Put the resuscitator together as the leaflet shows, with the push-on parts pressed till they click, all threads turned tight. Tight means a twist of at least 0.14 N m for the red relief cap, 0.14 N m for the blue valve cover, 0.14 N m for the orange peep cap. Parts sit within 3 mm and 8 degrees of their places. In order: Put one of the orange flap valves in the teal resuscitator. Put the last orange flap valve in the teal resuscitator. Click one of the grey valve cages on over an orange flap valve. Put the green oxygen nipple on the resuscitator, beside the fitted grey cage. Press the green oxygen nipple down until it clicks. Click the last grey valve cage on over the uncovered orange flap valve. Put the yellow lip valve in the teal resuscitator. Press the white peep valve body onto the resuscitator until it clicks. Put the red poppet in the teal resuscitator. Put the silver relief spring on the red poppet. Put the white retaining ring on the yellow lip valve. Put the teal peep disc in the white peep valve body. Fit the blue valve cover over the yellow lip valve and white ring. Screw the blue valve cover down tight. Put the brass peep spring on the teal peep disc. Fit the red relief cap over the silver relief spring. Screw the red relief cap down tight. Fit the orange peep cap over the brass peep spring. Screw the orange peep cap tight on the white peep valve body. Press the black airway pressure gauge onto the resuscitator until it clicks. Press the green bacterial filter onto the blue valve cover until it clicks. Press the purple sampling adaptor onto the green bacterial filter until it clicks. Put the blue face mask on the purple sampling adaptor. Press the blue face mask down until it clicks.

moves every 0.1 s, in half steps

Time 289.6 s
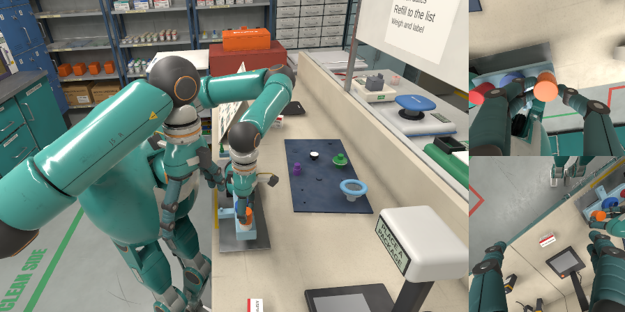C532 R484594355499600500550500587126t500425646i512574647m488574647e426569322 L507640397499600500472500404028t500523645i512477646m488478646e536574466

L497498500498610501500
L497500500498610501500
L498500501499610498500
L498500501499610498500
L498500501500612500500
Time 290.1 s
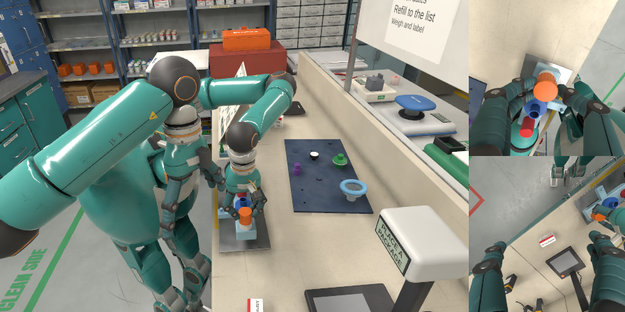C532 R484594355499600500550500587126t500425646i512574647m488574647e426569322 L507640398500600501404501472028t500522645i512477646m488478647e537579465

L500498500501610502500e502508499
L500498500498610501500
L500500500498610501500
L500500500500610500500
L500498500500610500500
